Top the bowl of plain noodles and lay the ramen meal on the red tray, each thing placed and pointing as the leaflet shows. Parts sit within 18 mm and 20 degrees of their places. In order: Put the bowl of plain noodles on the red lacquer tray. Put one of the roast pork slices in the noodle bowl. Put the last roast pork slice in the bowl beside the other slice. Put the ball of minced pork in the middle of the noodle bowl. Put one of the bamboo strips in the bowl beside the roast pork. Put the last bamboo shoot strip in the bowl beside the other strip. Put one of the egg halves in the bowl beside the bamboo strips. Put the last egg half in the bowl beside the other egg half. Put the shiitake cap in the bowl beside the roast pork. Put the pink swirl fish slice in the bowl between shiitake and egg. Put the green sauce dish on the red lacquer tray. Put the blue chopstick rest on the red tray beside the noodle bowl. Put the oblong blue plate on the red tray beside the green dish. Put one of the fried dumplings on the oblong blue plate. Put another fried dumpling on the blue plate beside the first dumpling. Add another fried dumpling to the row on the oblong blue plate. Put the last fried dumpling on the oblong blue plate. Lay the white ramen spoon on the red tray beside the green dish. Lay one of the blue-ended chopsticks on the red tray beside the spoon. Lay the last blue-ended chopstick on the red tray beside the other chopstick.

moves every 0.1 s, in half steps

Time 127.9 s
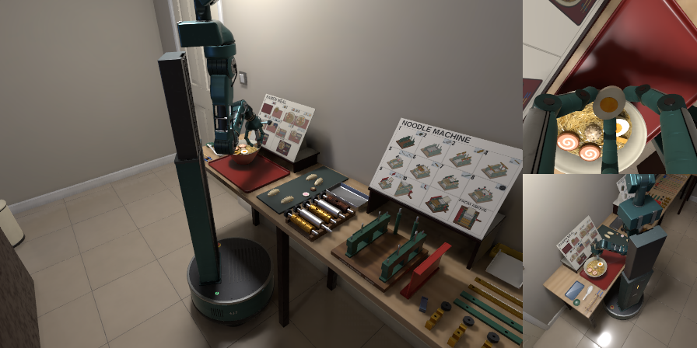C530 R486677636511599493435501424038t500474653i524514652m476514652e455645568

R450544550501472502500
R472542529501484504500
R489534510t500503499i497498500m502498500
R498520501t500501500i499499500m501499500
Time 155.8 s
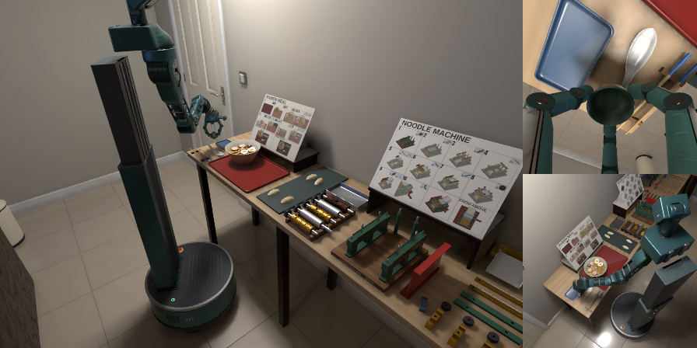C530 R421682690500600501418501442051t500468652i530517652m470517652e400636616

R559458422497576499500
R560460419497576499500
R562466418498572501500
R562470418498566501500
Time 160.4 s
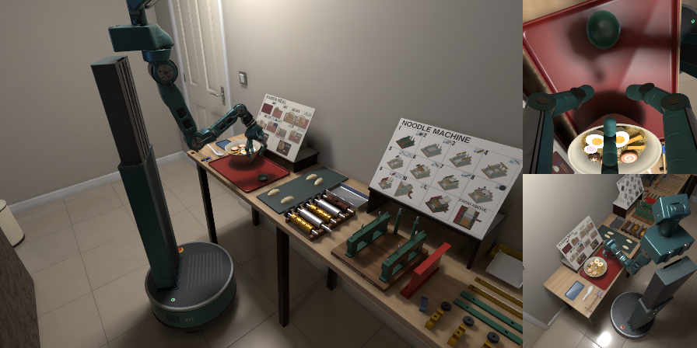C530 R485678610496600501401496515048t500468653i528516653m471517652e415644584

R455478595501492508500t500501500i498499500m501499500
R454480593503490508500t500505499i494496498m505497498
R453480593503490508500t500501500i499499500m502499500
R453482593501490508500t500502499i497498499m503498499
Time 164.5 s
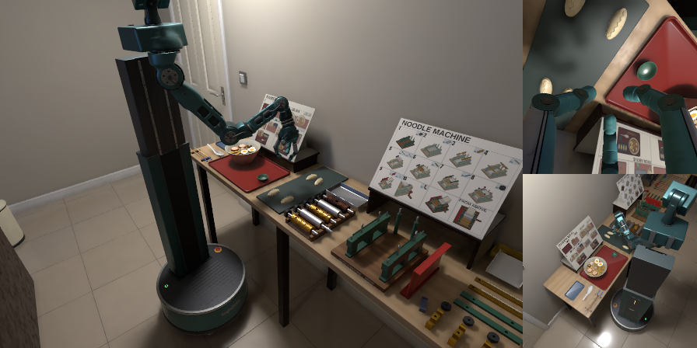C530 R525663568489598515438481576041t500471653i524514653m475514652e461629561

B511499428
B511499433
B510499438
B509499443
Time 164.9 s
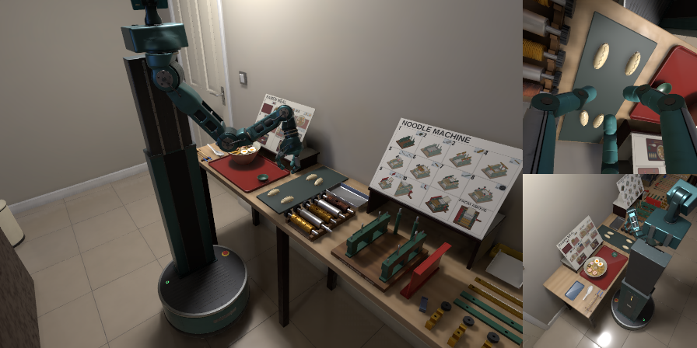C530 R526663538492598517455481587041t500471653i524514653m475514652e461629544

B508499449
B507499457
R501500502 B506499465
B504500471
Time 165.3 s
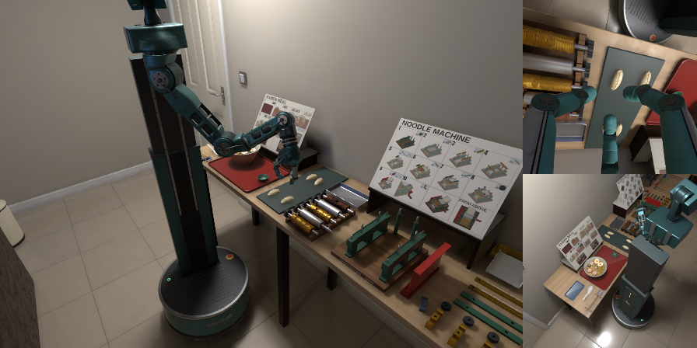C530 R523663520494598518466481592041t500471653i524514653m475514652e460629534

B503500478
R499500503500498500500 B502500487
R499500504 B501500495
B503500499
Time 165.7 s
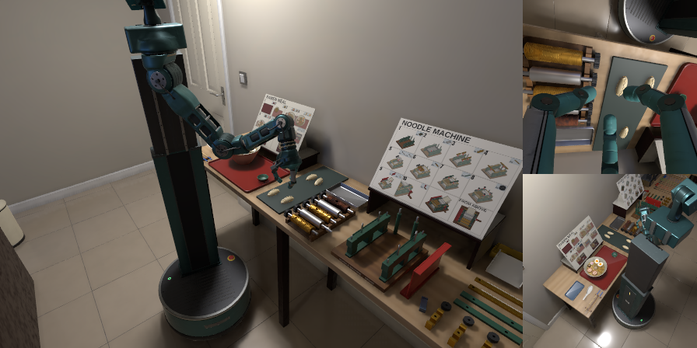C530 R521664513495598518471481594041t500471653i524514653m475514652e459629530

B509500501
B516500503
B522500505
R502502493 B528500506
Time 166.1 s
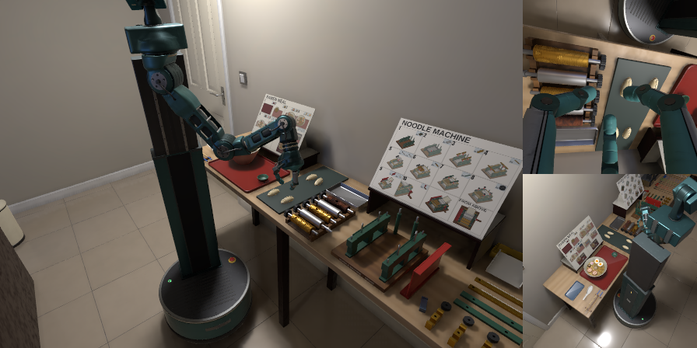C530 R523663509495598518470482594041t500471653i524514653m475514652e462629525

B535500507
B540500508
B545500508
B551500509
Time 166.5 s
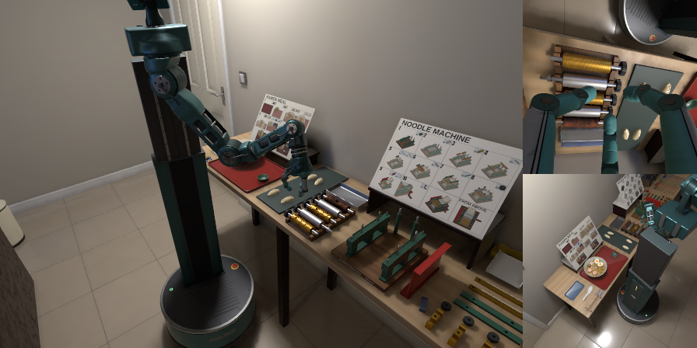C530 R531663495495598518469481593041t500471653i524514653m475514652e469629511

B556500509
B560500510
B563501510
B566501511
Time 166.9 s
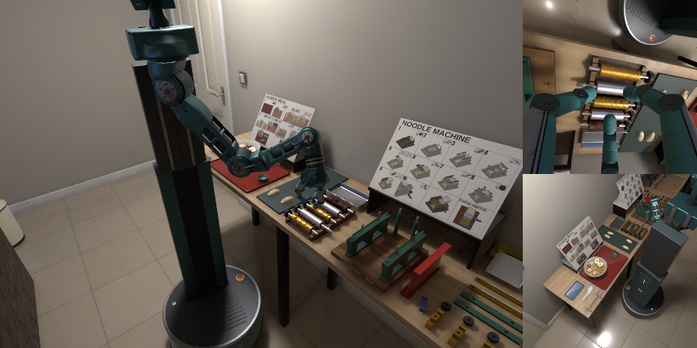C530 R543663475494598518466481592041t500471653i524514653m475514652e480629489

B568501510
B571501510
B573501510
B574501510
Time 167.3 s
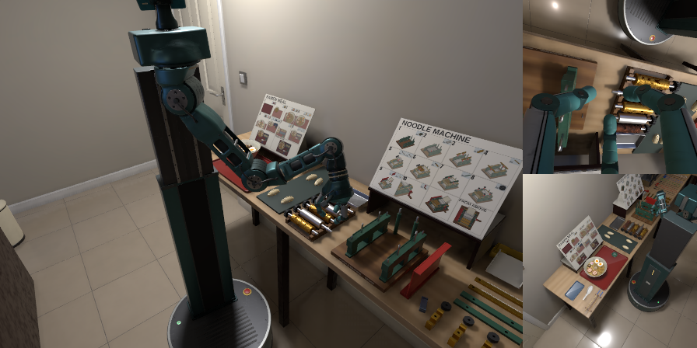C530 R557663452494598518463481591041t500471653i524514653m475514652e494629464

B575501510
B574501510
B573501510
B571501510
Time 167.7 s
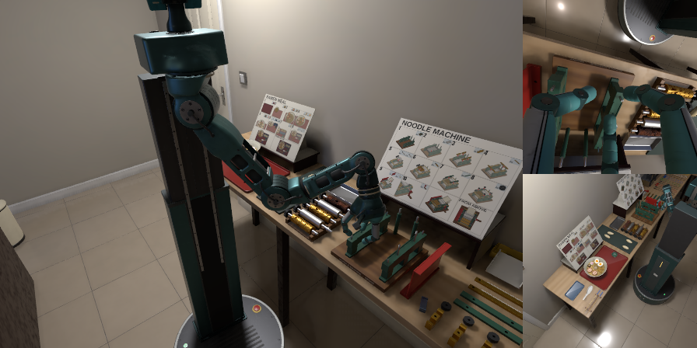C530 R573664427493598518460481590041t500471653i524514653m475514652e510629438

B570501510
B567500509
B564500508
B561500509
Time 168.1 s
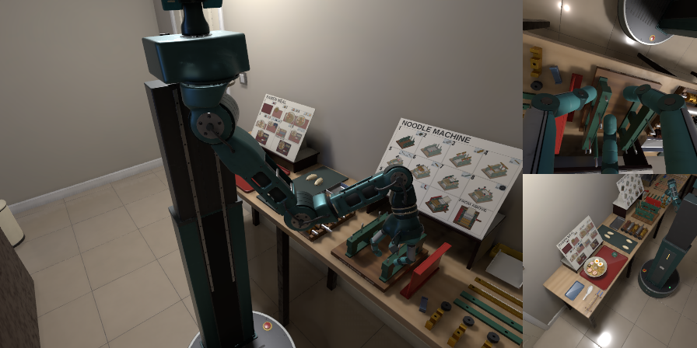C530 R588664405493598517458481589041t500471653i524514653m475514652e524629414

B557501510
B552501509
B547500506
B542500504
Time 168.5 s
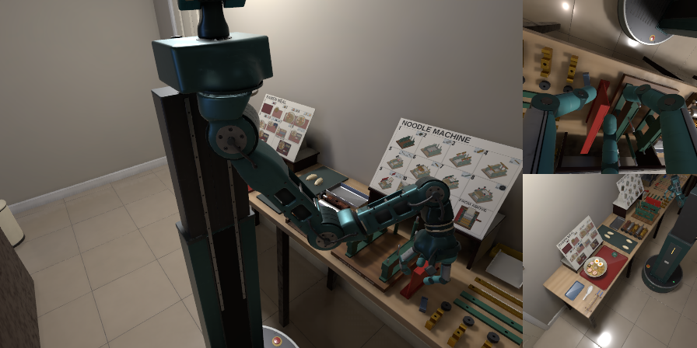C530 R600664391492598517456481588041t500471653i524514653m475514652e537629396

B537500505
B530500505
B524500504
B518500503
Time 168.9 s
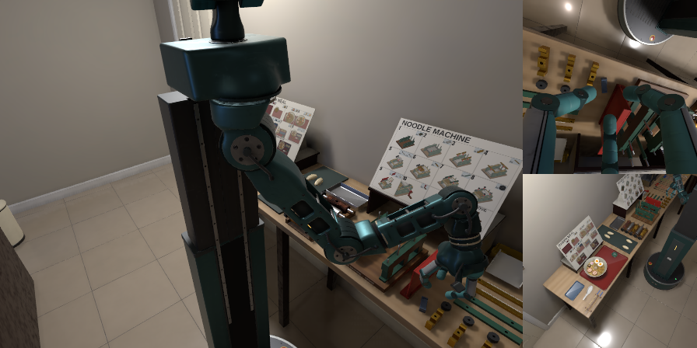C530 R609664379492598517455481587041t500471653i524514653m475514652e544629385

B512500502
hold
hold
hold
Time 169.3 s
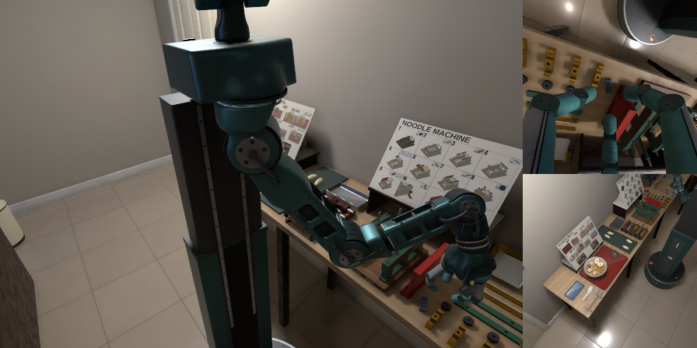C530 R610664377492598517454481587041t500471653i524514653m475514652e546629383

hold
hold
hold
R502524512507502491500t500502499i498499499m501499499
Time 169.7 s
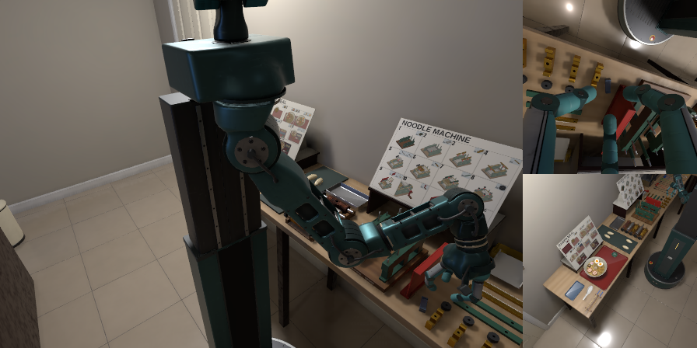C530 R610664377492598517454481587041t500471653i524514653m475514652e546629383

R503548531515502482500t500506498i494496498m506497498
R501572544525504468500t500503500i498499500m502499500
R501584551534504458500t500501500i499499500
R500588547532506459500t500503499i496497499m504498499
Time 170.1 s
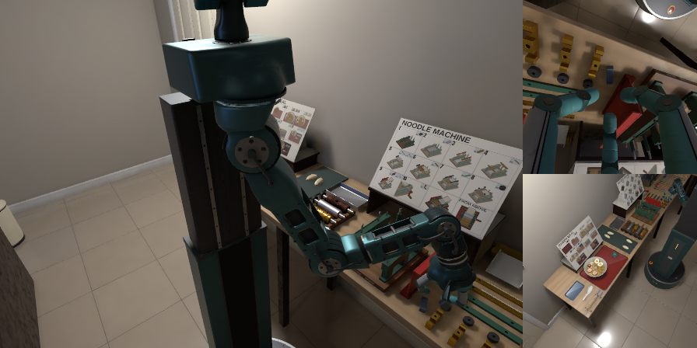C530 R611675384509595530452478585033t500475652i521512652m478513652e532638383

R503582539527506467500t500501500i500500501m499500500
R507568531514502480500t500503499i496498499m504498499
R510548522506500492500t500499501i502501501m499500501
R509526514
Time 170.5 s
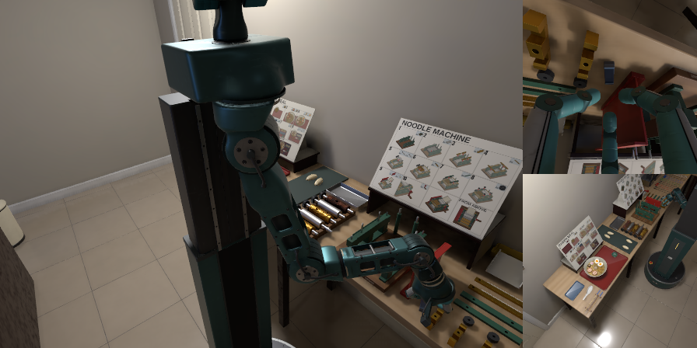C530 R613691393527586544449474582029t500477651i519511652m480512651e523642383

hold
hold
hold
hold
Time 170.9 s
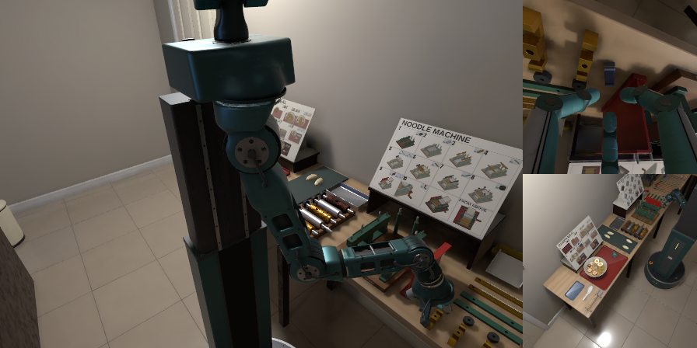C530 R613693394528586544450474582032t500476652i521512652m479512652e523641383

R505514509
R509532520
R513538523
R513538519
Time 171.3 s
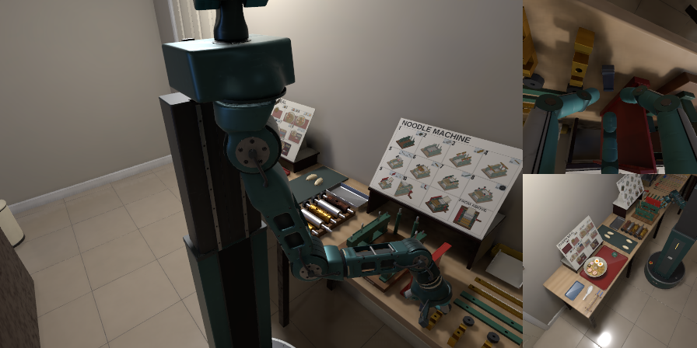C530 R615697396527586544449474582032t500476652i521512652m479512652e524641384

R510534516
R507530514
R508520512
R505514509
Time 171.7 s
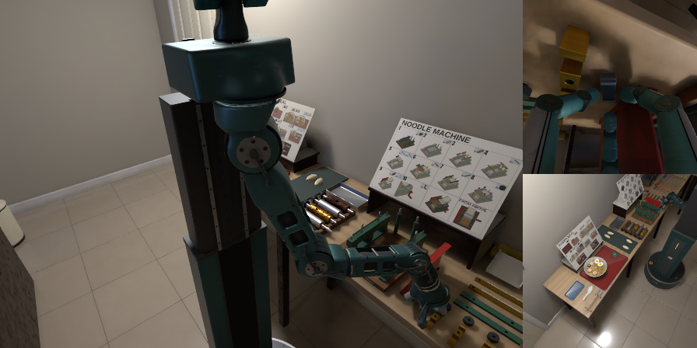C530 R617705400527586544449474582032t500476652i521512652m479512652e527640385

R501508504
hold
hold
Rt500502500i498499500m502499500
Rt500505500i496498500m504498500
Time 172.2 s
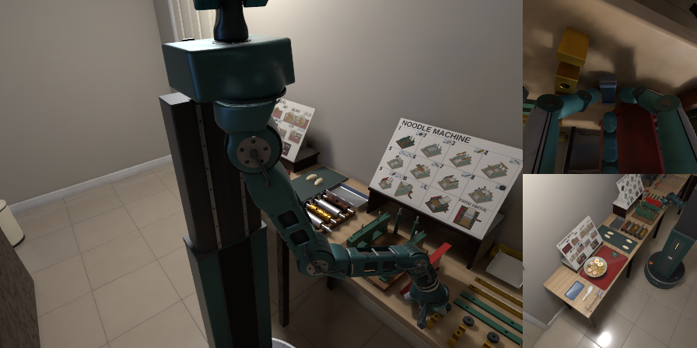C530 R617706401528586544450474582030t500477652i520512653m480512652e528640386

Ri496497500
Rt500505500i496497500m504498500
Rt500501500i499499500m501500500
Rt500504498i494497497m505497498
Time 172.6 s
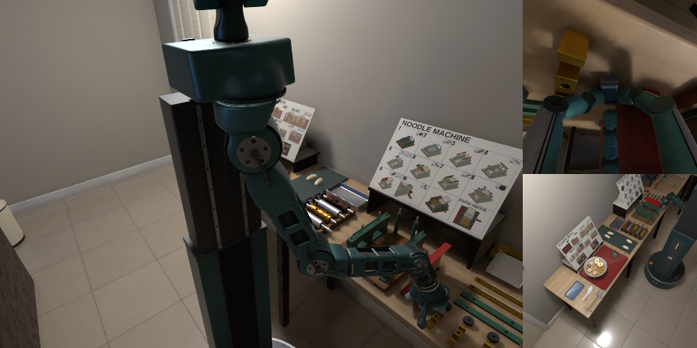C530 R617706401528586544450474582022t500481653i517510653m483510652e528640386

Rt500507497i491495495m509495496
Rt500507497i491495495
Rt500507497
hold
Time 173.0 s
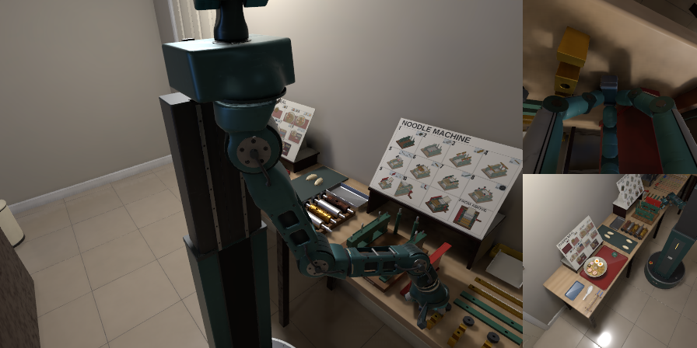C530 R617706401528586544450474582014t500483652i515509651m490506649e528640386

Ri492495497
Rt500504498i495497498m499500500
hold
Rt500503499i496498498
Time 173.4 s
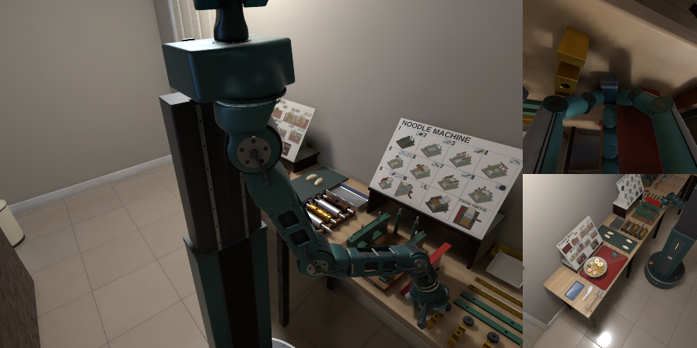C530 R617706401528586544450474582015t500482652i515509652m490506649e528640386

Rt500501499i499499499
Rt500499500i501500500
Rm499501500
Rt500499500i501501500
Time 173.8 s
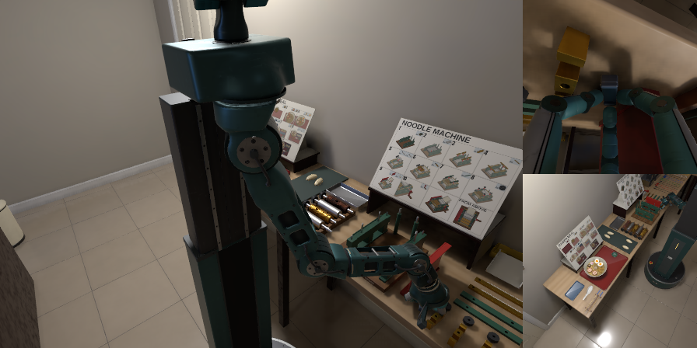C530 R617706401528586544450474582017t500481652i516509652m489506649e528640386

R500502500
R500504500t500499500m497502503
R500504500t500502500i497498499m498501502
Rt500505498i493496497m503498499
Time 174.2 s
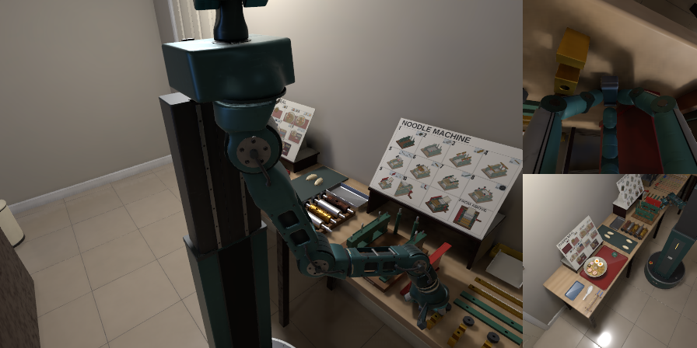C530 R617706401528586544449474582020t500481652i517510652m487508651e528639386

R500502500m504498498
Rt500502499i497498499m501499499
Rt500503499i496498498
Ri495497498m501499500
Rt500504499
Rm502499499
R499496498
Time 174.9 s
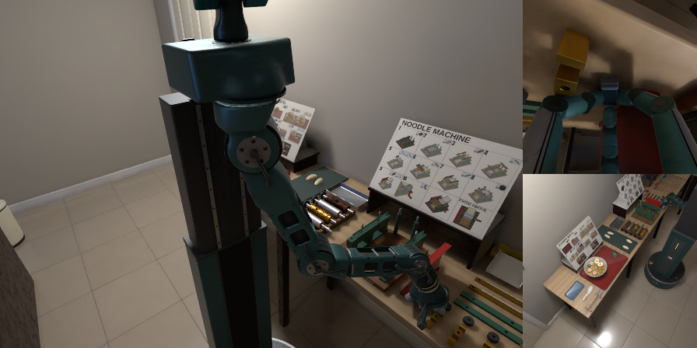C530 R617706400528586544449474582016t500482652i515509652m488507651e528639386

R492476488
R482450474
R466434463500504500500t500502499i497498499m499501501
R450432461502508499500i496497499m500500501
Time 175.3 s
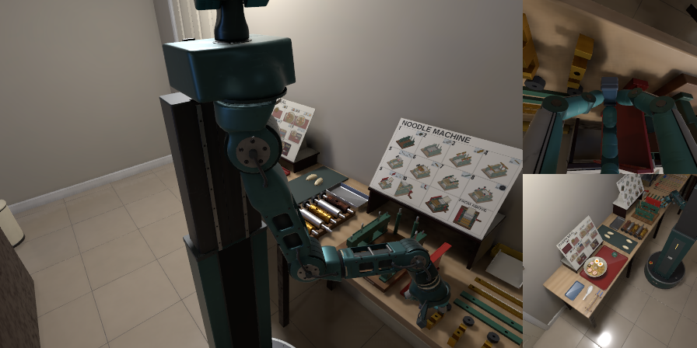C530 R612695395529586543451474583016t500482652i516509652m489506650e523642384

R424456466504518499500t500503499i495497498m501500500
R403484473504528499500t500505498i494496497m502499499
R390502495504538499500i494496496m503498498
R388504519503544497500t500506497i493495496m504498498
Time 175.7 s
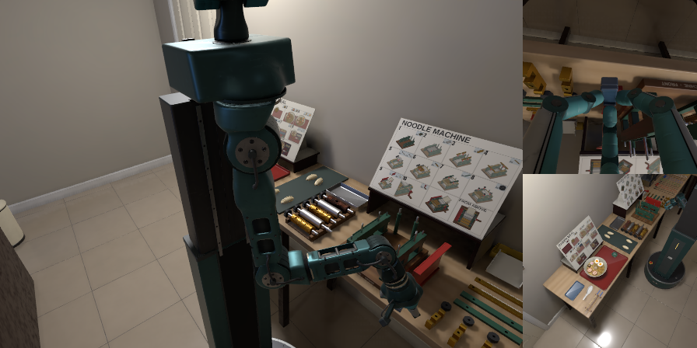C530 R592692391539584537471473592014t500482652i515509651m490506650e502646383

R389504535503548497500t500507497i493495496
R391504541505548496500
R397504543505544496500
R403504543503538497500
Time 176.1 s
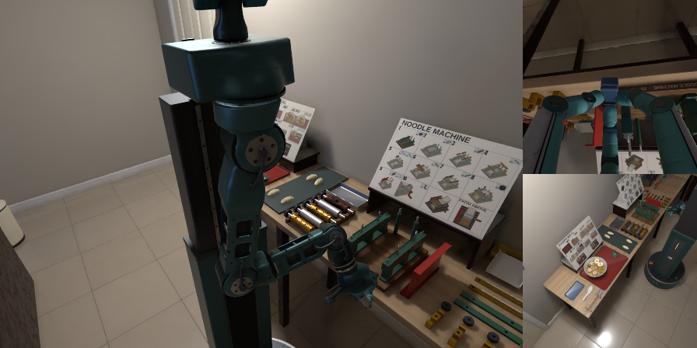C530 R569692399553582523502471596014t500482652i515509651m490506650e480645378

R420504537501528497500
R439504530501518497500
R468502518
R489500506501502502500
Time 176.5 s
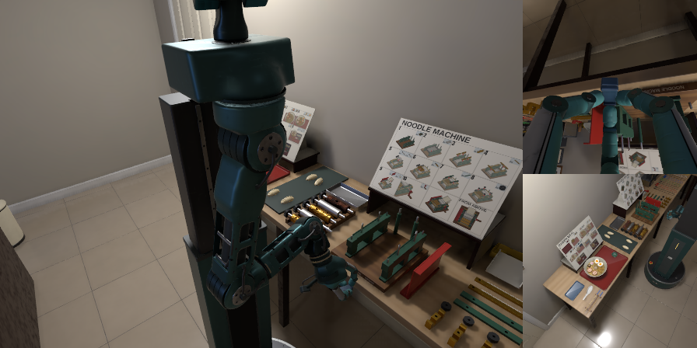C530 R559692404557581517513471595014t500482652i515509651m490506650e477643369

R499502503t500505498i495496497m501499499
Rt500504498i496496498m499500500
Ri496496498m499500500
Ri496496498 B496500500
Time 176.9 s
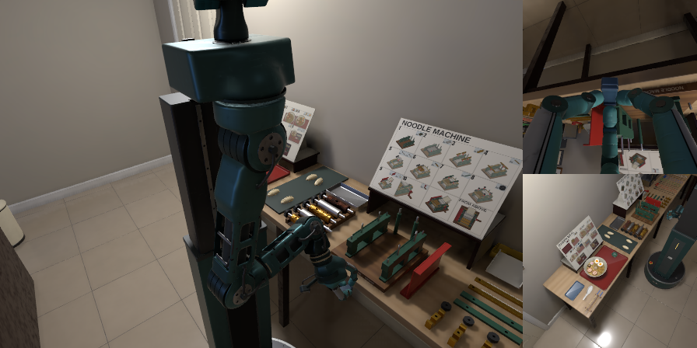C530 R559692404556581517513471595015t500482652i515509652m490506649e478643369

Rt500503499i497497499 B489500499
Rt500502499i498497499m498501501 B480500497
Ri498497499 B471500495
R498498505i498497499 B464500493
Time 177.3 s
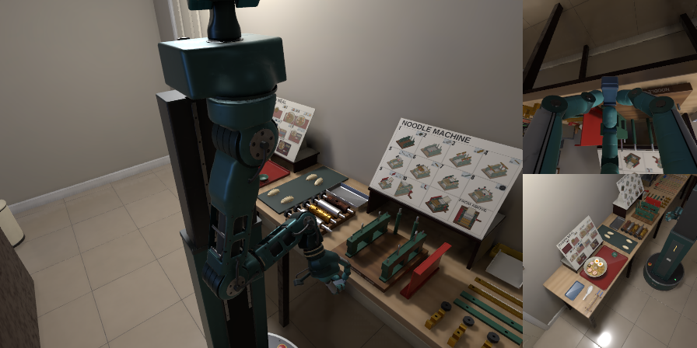C530 R554692411556581517514471595016t500482652i516509652m489507650e473643376

Ri498497498 B457500492
Ri498497498 B450500491
Ri498497498 B444501491
Ri498497499 B440501490
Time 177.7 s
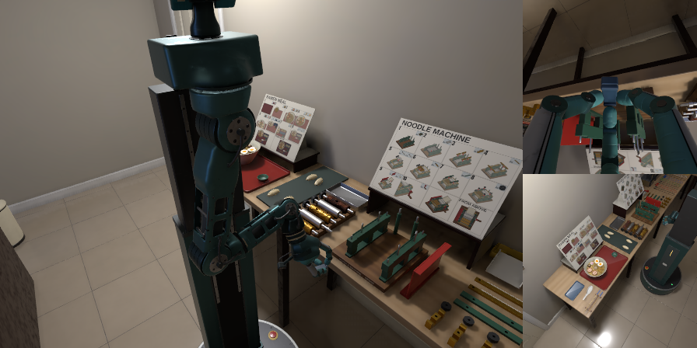C530 R542692428556581515516471594017t500482652i516509651m488507650e462643394

Ri498497499 B435501490
Ri498497499 B432501490
Ri498497499 B430501490
Ri498497499 B429501490
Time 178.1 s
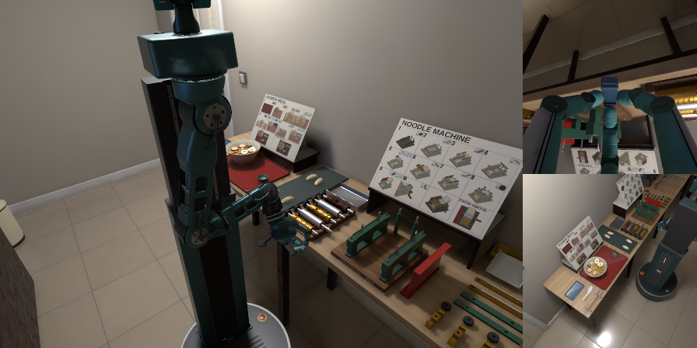C530 R527692452557581514519471594017t500482652i516509652m488507650e446643419

Ri498497499 B428501489
Ri497497499 B429501489
Ri497497498 B430501490
Ri497497498 B433500490
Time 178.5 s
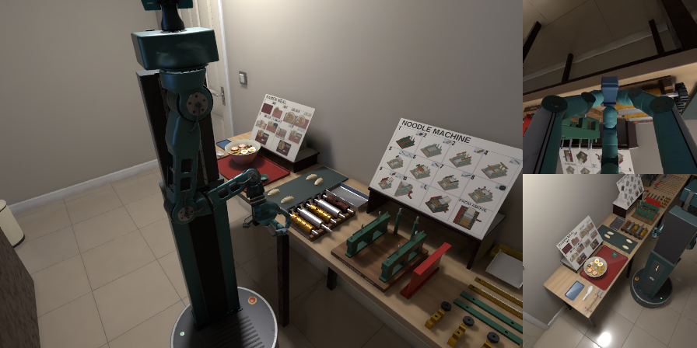C530 R513692476557581512522471593017t500482652i516509652m488507650e431643446

Ri498497498 B437500491
Ri498497499 B441500490
Ri498497499 B446501490
Ri498497499 B453500492
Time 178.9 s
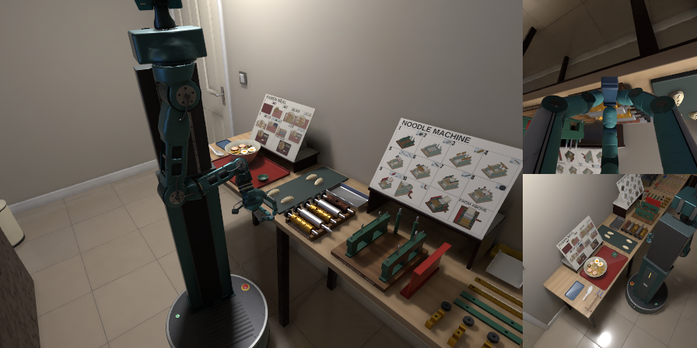C530 R502692496558581510525471592017t500482652i516509652m488507650e418643469

Ri498497499 B460500495
Ri498497499 B467500495
Ri497497499 B475500495
Ri497497499 B483500497
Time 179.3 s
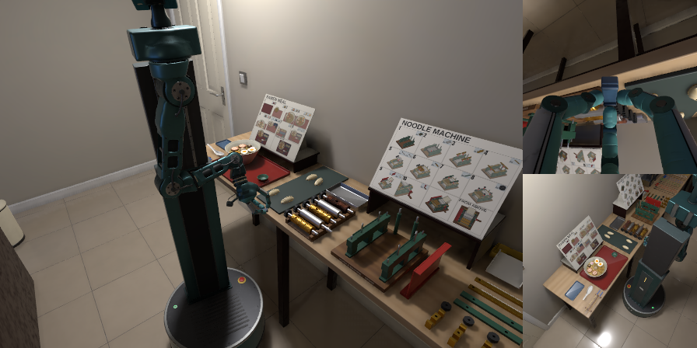C530 R496692507558581509526471592017t500482652i516509652m488507650e412643483

Ri497497498 B491500499
Ri498497498 B495500501
Ri498497498 B491500506
Ri498497499 B481500512
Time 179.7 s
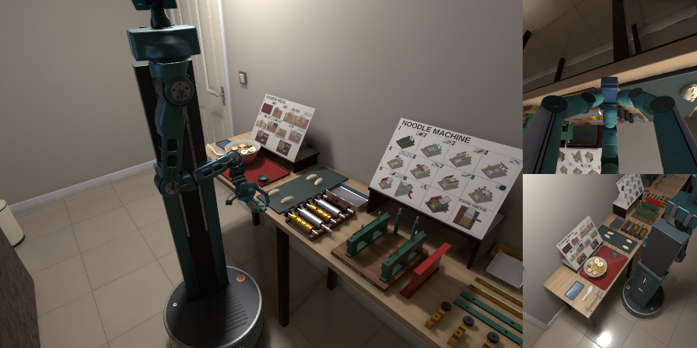C530 R495692509558581510526471592017t500482652i516509651m488507650e410643486

Ri498497499 B471500518
Ri498497499 B461499523
Ri498497499 B453499529
Ri498497499 B446499532
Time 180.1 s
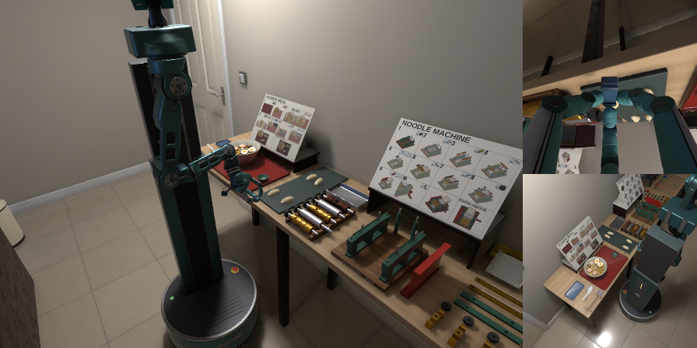C530 R487692532557581514519471594017t500482652i516509652m488507650e405643499

Ri498497499 B441498535
Ri497497499 B436498538
Ri497497499 B433498539
R497498503i497497498 B431497540
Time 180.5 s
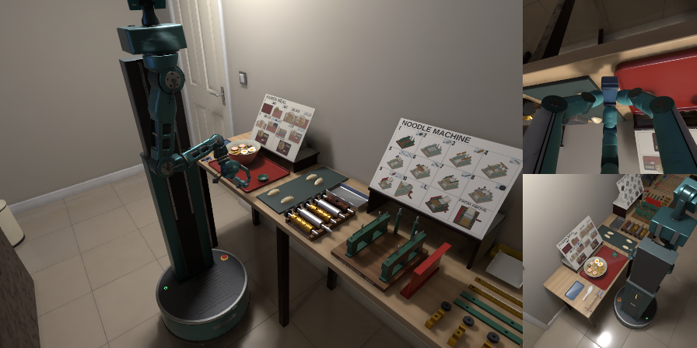C530 R472692564555581520508471595017t500482652i516509652m488507650e394643522

Ri498497498 B431497542
Ri498497498 B431497540
Ri498497499 B434498537
Ri498497499 B438498535
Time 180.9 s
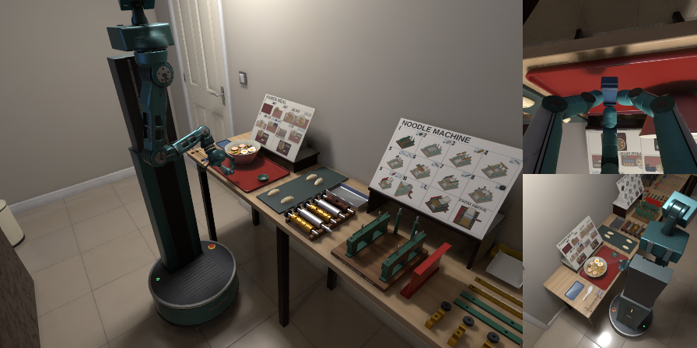C530 R454692592553581526498471596017t500482652i516509651m488507650e380643544

Ri498497499 B444498533
Ri498497499 B450498530
Ri497497499 B458499524
Ri497497499 B467499518
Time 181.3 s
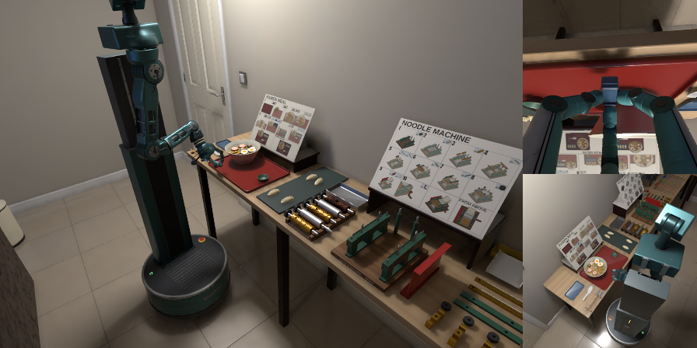C530 R435692616550581531488471595017t500482652i516509652m488507650e367643560

Ri497497498 B476499513
Ri498497498 B486499508
Ri498497498
Ri498497499
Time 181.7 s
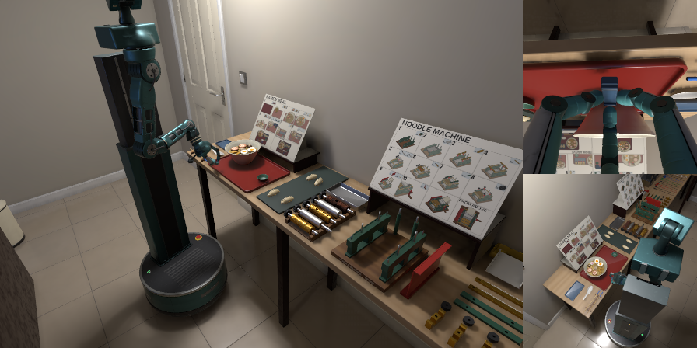C530 R431692621549581532487471595017t500482652i516509651m488507650e363643564

Ri498497499
Ri498497499
R498500501i498496499
Ri498496499
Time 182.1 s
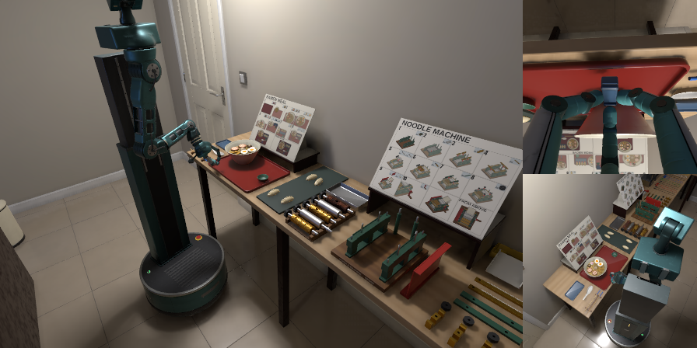C530 R431692620549581532486471595017t500482652i516509652m488507650e363643564

Ri498496499
Ri498496498
Ri498496498
Ri498496498
